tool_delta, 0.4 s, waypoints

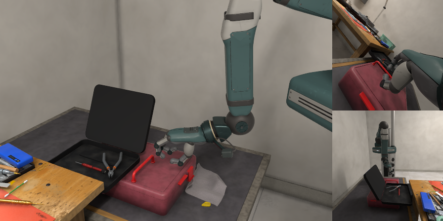R 4 491 745, -47 88 4, -88 -47 7, 7, tips 18 31 107, 18 62 107, 7 43 74. Camera 616, 0 41 91, 100 -1 0

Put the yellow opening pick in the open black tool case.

R519415496518502495501t500500500i500500500m500500500
